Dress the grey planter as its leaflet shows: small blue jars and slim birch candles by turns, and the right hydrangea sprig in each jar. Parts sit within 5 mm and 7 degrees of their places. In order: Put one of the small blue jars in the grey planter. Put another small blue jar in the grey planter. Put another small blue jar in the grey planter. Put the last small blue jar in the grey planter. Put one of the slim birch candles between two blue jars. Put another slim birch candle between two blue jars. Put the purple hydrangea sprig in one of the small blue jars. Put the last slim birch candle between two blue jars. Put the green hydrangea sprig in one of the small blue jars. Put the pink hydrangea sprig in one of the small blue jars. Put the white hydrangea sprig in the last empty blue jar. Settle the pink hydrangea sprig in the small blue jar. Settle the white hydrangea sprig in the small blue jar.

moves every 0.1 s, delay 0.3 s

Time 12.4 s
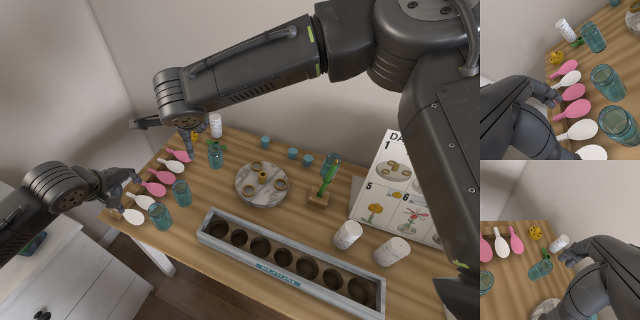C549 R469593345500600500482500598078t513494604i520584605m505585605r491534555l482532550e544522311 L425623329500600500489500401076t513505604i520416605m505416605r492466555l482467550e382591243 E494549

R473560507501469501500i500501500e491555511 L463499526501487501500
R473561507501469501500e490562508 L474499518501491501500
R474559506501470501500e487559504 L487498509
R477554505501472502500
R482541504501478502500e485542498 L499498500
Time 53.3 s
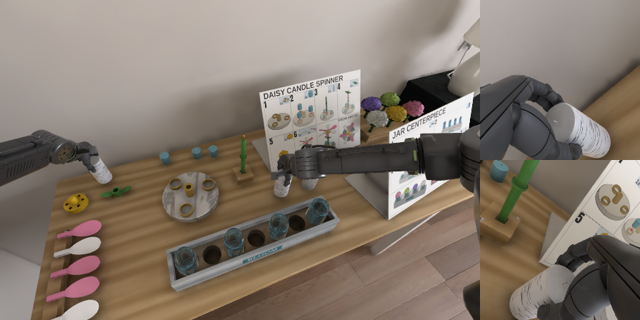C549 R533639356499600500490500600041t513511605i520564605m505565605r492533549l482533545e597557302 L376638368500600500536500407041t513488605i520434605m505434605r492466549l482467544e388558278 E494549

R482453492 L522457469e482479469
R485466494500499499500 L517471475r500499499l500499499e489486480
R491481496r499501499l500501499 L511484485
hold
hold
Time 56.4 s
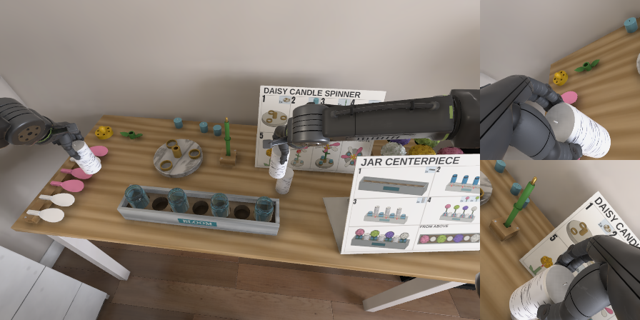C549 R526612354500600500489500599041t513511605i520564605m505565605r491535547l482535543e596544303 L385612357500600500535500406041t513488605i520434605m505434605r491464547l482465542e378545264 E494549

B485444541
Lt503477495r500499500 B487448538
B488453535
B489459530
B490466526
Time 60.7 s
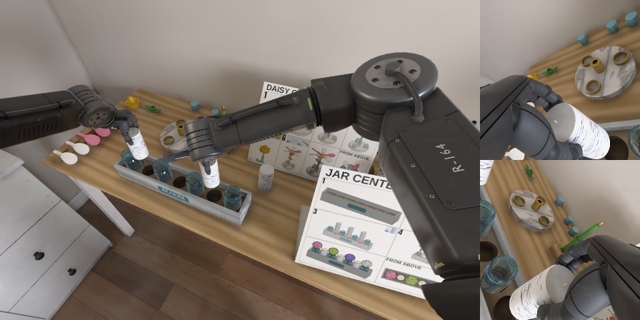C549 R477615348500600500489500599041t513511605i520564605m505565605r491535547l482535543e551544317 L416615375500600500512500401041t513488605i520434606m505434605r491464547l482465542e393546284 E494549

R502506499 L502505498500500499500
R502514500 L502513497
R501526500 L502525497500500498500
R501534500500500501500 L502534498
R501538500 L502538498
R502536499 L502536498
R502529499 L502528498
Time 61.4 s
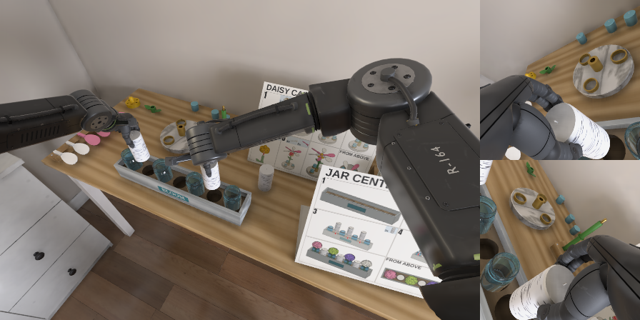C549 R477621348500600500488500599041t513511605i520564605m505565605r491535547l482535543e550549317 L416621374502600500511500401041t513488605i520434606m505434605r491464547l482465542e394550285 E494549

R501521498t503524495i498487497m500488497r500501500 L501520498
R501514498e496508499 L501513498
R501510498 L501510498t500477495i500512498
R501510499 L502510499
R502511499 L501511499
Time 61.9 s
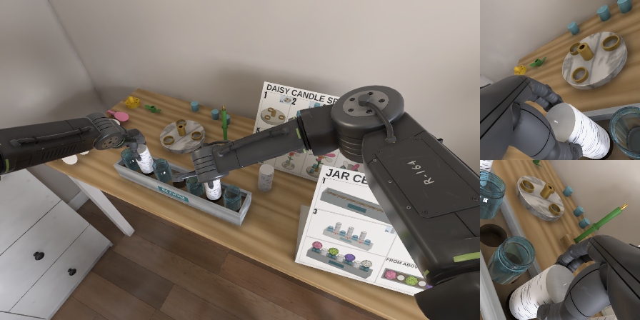C549 R477635348500600500489500599041t514511605i520564605m505564605r491536547l482535543e548558317 L417634374502600500512500401041t513488605i520434606m505434605r491464547l482465542e396557286 E494549

R502512499t500524495m500489497 L502511499
R501511499 L501511498
R501510499 L501509498
R501508499 L501509498
R501506499e502514498 L501506499t503477495i498511498
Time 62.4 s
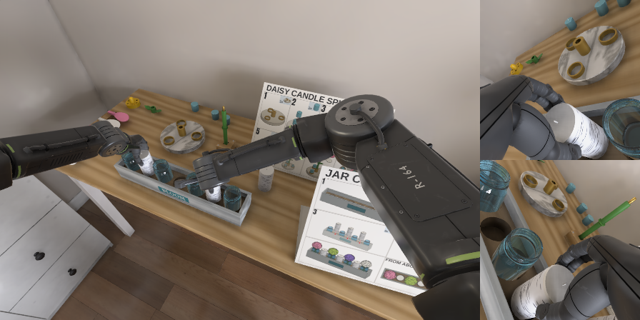C549 R477640348500600500488500599041t514511605i520564605m505564605r491536547l482535543e547561316 L417640374502600500511500401041t512488604i521434606m506434605r491464547l482465542e397560287 E494549

R501504499e504514498 L501503499
Le504500504
hold
hold
hold
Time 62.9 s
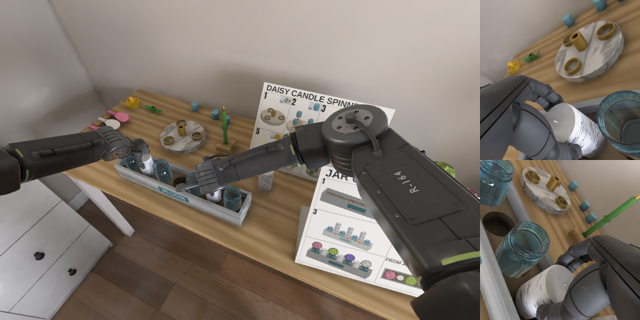C549 R477643348500600500488500599041t514511605i520564605m505564605r491536547l482535543e548565316 L417643374502600500512500401041t513488605i521434606m506434605r491464547l482465542e398562288 E494549

hold
R501499499t500512499i499494499m500494499 Lt501488498i499506499m500506499
R501498499t500501500i500500501m500499500 L502497498t499500500i500501500m500501500
R501497499t500499500i500501500m500501500 Lt500501500i500499500m500499500
R501495499t500499500i500501500m500502500 L501494498t500501500i500498500m500498500
R501487499t500499500i500502500m500502500 L501486499t500501500i500497500m500498500
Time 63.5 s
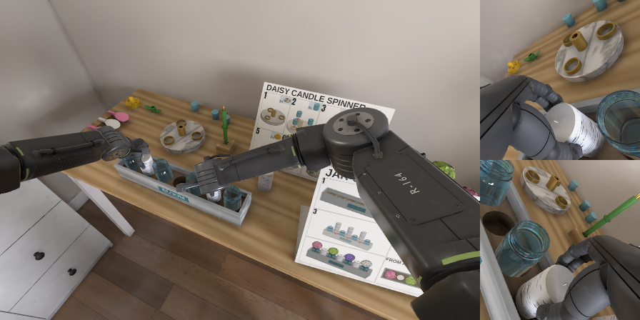C549 R477643348500600500489500599043t514510605i520565605m505565606r491536547l482535543e548565316 L417643374502600500512500401043t513489605i520434605m505434605r491464547l482465542e399561288 E494549

R502475499t500498500i500503500m500503500 L504477498500501500500t500502500i500497500m500497500
R508457500499502499500t500493500i500508500m500509500r500500502l500500502e510472504 L519468497500504500500t500508500i500493500m500492500r500502502l500501503
R518443501498504498500t499489500i500513500m500513500r500499503l500499503e519463503 L537465495500507500500t500512500i500488500m500487500r500501503l500501502e501480503
R536444504497505498500t499486499i500516499m500516499r500497504l500498505e530453501 L557473493500510501500t500512500i499488500m500488500r500502505l501502505e509484508
R554452507497506498500t499489499i500511500m500514500r500499505e543454496 L570485491500511501500t500507500r500500504l500501502e519490514
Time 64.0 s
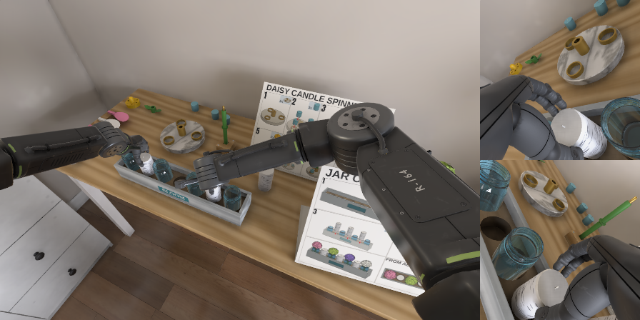C549 R478636348500600500489500599051t514506605i520570606m505570606r491536547l482535543e550561317 L418637374502600501510500401052t512493605i521429606m506429606r492464548l482465543e397558287 E494549

R570468510497506498500m500509500l500500503e552464492 L577496490500511501500r500500502l501502503e525499520
R578478511497507498500i500503500m500504500r500501503l501500501e560476486 L580501491500511500500r500500502l501501502e531502520
R581485511496507497500r500500502l501500501e561485482 L580503491500511500500e535505522
R581487511496507497500e560489478 L580503491500511500500r500500502l500500501e539506522
R581488511496507497500l500500501e558492474 L579503490500511500500l500500501e542507521
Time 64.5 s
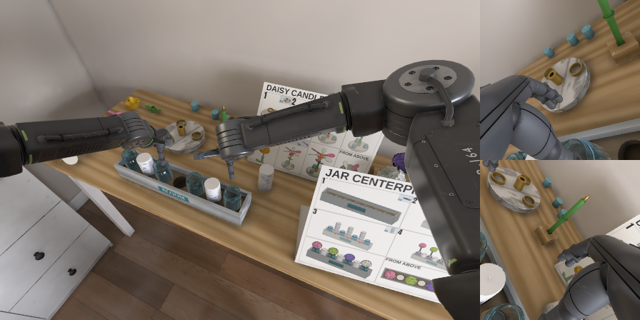C549 R499618352502600497497503600081t512491604i520586605m505588606r491534554l482533548e568544315 L445631372501600500495500400075t512504605i520417606m506417606r492465553l482468548e403554293 E494549

R581488511497506497500l500500501e556498471 L579503490500511500500r500500501e545508520
R581489510497506497500r500500501e552500468 L579502490500511500500e549508518
R581488511497506497500e547500467 L579502491500511500500r500501501l500499501e552509516
R581489511497507497500e541500467 L579502490500511500500e555510513
R580488511497507497500e535500468 L578503490500511500500e557512509
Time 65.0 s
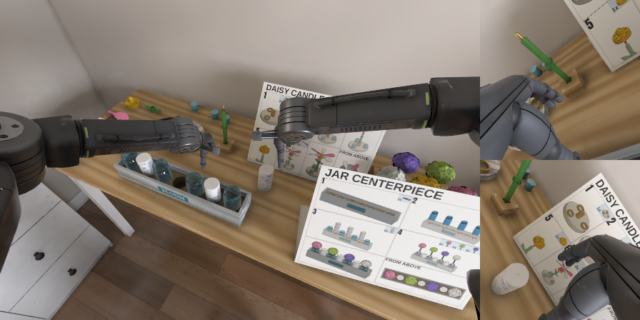C549 R533613357505600492507508599081t512491604i520586605m505588605r492534555l482533550e593541304 L479632368500600500479500402075t512504605i520417606m506417606r492466555l482468549e420556301 E494549

R579488510497507497500e530501470 L573503490501511500500e557511506
R579488511497506497500e526502472 L567502492501510500500e553515502
R579488511497506497500e521502475 L551501493501507500500e539518498
R579488511497506497500e516503479 L535500495501505500500e527520497
R578487511497507497500e512503484 L518500497
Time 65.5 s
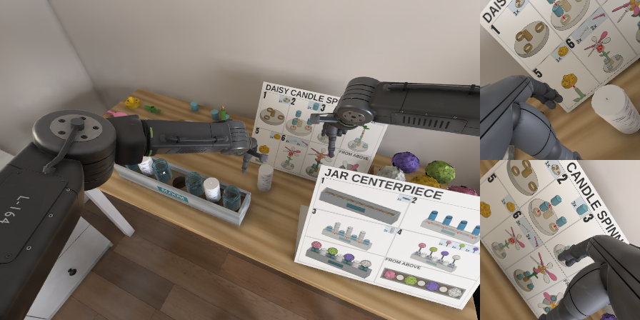C549 R567608362507599486516512598081t512491604i520586605m505588605r492534556l482533550e608542290 L511634365500600499464499407075t512504605i520417606m506417606r492466556l482467550e443560305 E494549

R578487511497507497500e508503489
R578487511498507497500e504501495
R579488511498506497500
R579490511498506497500
R577496510498506497500
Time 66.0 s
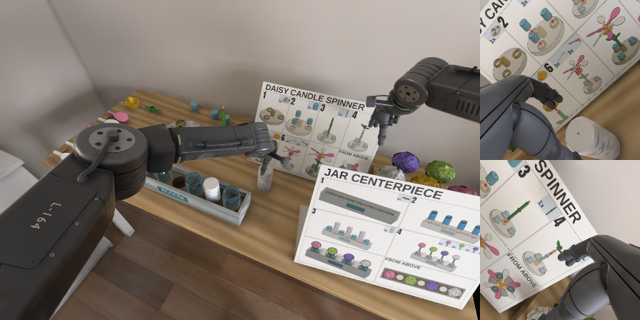C549 R600603368509598481526516595081t512491604i520586605m505588605r492534556l482533550e614543283 L520634364499600500460500408075t512504605i520417606m506417606r492466556l482467550e450565305 E494549

R569515509498506497500
R556536508498506497500
R536553505498506497500
R518559503498506496500
R506551501e481524522
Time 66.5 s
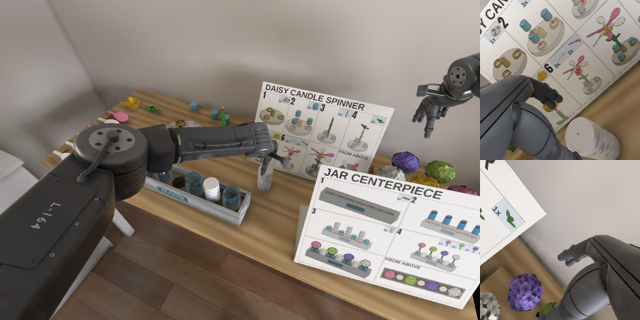C549 R629604372509597476534519592081t512491604i520586605m505588605r492534556l482533550e612545285 L520634365500600500460500408075t512504605i520417606m506417606r492466556l482467550e449565305 E494549

R500537499499503497500e484517516
R498520499e489511509
R497508498
hold
hold
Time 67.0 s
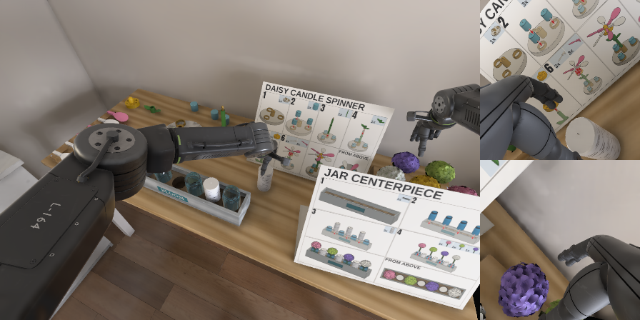C549 R637625373511596473541521589081t512491604i520586605m505588605r492534556l482533550e605555294 L520634364500600500460500408075t512504605i520417606m506417606r492466556l482467550e449565305 E494549

hold
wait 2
R497498498 L498499498
R496498498
R496498498 L497499499
hold
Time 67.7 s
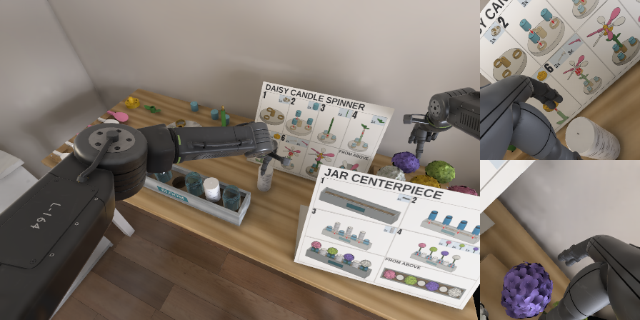C549 R636626373511596473541521589081t512491604i520586605m505588605r492534556l482533550e604555295 L520634364500600500460500408075t512504605i520417606m506417606r492466556l482467550e449565305 E494549

hold
hold
R499505496 L499506498t500499500i500501500m500502500e501511497
R499512494 L499514498t500493500i500507500m500504500e504520496
R499521493 L499521499t500491500i500509500m500504500e505527493
R499526494 L499525499t500497500i500504500m500504500e507529492
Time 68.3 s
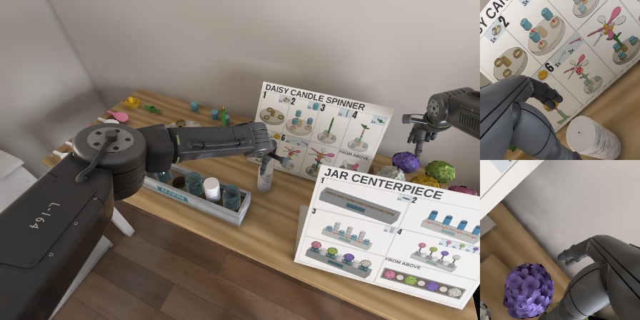C549 R636626373511596473541521589081t512491604i520586605m505588605r492534556l482533550e605555294 L519634365500600500460500408075t512504605i520417606m506417606r492466556l482467550e449565305 E494549

R499528496 L499524499500500499500t500498500i500503500m500504500e507526492
R499525497 L499521498t500498500m500505500e507522493
R499519498 L499513498t500496500m500501500e505516494
R498514498 L499507498t500501500m500502500e504512496
R499508498 Lt500499500m500502500
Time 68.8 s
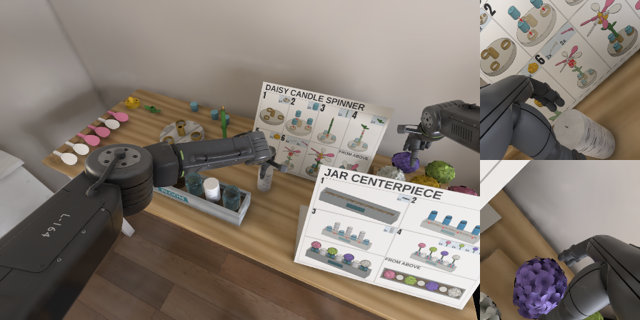C549 R636636372511596473541521589081t512491604i520586605m505588605r492534556l482533550e603561296 L519643365500600500460500408061t513498605i520425606m505424606r492466556l482467550e450576302 E494549

R498504498 L498501499t500490500i500505500m500507499r500500498l500500498
R498501498 Lt500501500i500499500m500501500r500499500l501500500
Lt500493500i500505500m500504500r500500499l500500499
Lt500504499i500498499m500497500r500500501l500500501
Li500499500
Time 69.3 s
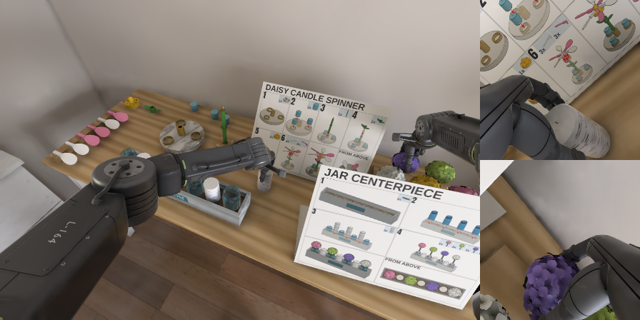C549 R636641372511596473541521589081t512491604i520586605m505588605r492534556l482533550e601565297 L519646364500600500460500408050t513491605i520428606m505429605r492466555l482467549e451579301 E494549

hold
hold
Rr500499500 Lt500494500i500504500m500505500
L499501498e503506497
Lm500505500e503508497
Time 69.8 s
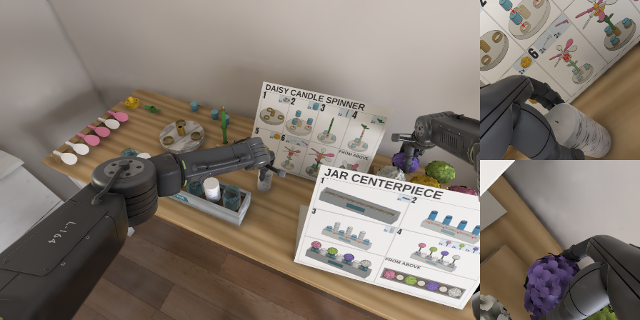C549 R636642372511596473541521589081t512491604i520586605m505588605r492534556l482533550e601565297 L519646365500600500460500408056t512495604i520427606m505427605r492466555l482467550e451579301 E494549

Lt500496500i500504500m500505500
Lt500496500i500504500m499500500
Rr500501500 L499500499t500501500i500505500
Lt501493499i500503499m500504499r500500499l500500499
Lt501484497i499507499m500509498r500500498l500500498
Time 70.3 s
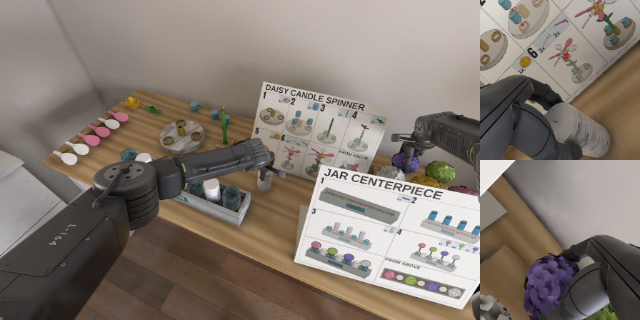C549 R636642372511596473541521589081t512491604i520586605m505588605r492533556l482533550e600565297 L519647365500600500460500408045t512488604i520432606m505432605r492466555l482467550e451581300 E494549

Lt502476495i499510498m500511497r500500497l501500498
Ll501499498
Lt502477495i499512498m500512497r500500498l501499498
Lm500512498r500500498
Rt500508501i500496500m500495500 Li499512499r500500498l500500498
Rt500513501i500490500m500489500
Ri500491500m500489500 Lt501477495r500500498l500500498
Rt500501500i500497499m500496500 Lt501484497i499508499m501508498r500500498
